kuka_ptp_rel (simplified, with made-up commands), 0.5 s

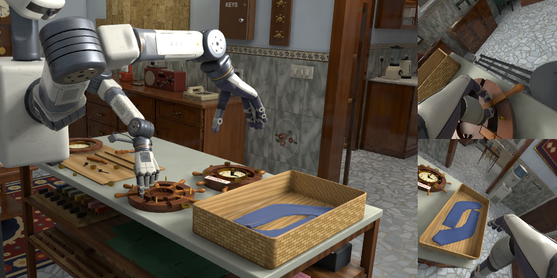R joints 27 119 -17 116 107 -54 18, 435 -448 354, 0 0 -100, 100 0 0, 96, tips 15 -12 123, 21 106 124, 4 106 125, -13 107 122, -28 104 102. L joints 89 28 -118 108 104 -33 -36, 390 0 32, -3 4 -100, 23 97 4, 2, tips 16 -34 124, 16 -58 125, 7 -45 63, -10 -43 56, -22 -41 51. Torso joints 712. Base. Camera -231 -1323 599, 54 80 -25, 83 -55 3

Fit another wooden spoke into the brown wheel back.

R: PTP_REL {A1 -0.23, A2 0.05, A3 0.28, A4 0.07, A5 -0.05, A6 -0.01, A7 0.20}
L: PTP_REL {A1 -2.37, A2 1.36, A3 0.95, A4 -0.77, A5 1.33, A6 0.60, A7 -3.73}
L: GRIP(0.1)
